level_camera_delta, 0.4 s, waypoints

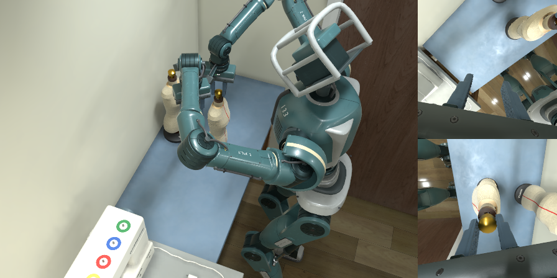R 39 1199 1190, 0 100 0, -98 0 19, 29. L -50 1121 1020, 1 100 0, 96 -1 29, 49. Base. Camera 1567, 0 78 63, 100 0 0

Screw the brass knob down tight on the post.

R500500500500500500515 L500500500 B500500500
